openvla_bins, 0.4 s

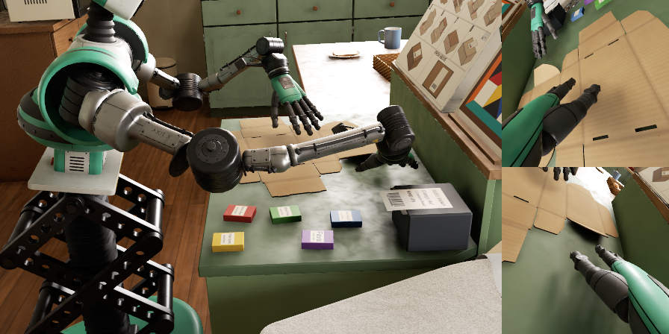R 277 56 1192, 1 89 45, 28 -43 86, 49, tips 69 88 87, 34 146 93, 6 157 97, -23 148 94, -49 123 83. L 94 -110 1530, 3 88 47, -46 -40 79, 49, tips 69 -88 87, 35 -146 93, 6 -156 98, -23 -148 93, -49 -124 82. Base. Camera 567, -5 -91 -42

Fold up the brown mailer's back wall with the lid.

128 128 128 128 128 128 130 128 128 128 128 128 128 128 128 128 128 128 128 128 128 128 56 136 131 124 129 126 129 128 128 128 128 128 128 128 128 128 128 128 128 128 128 128 128 128 128
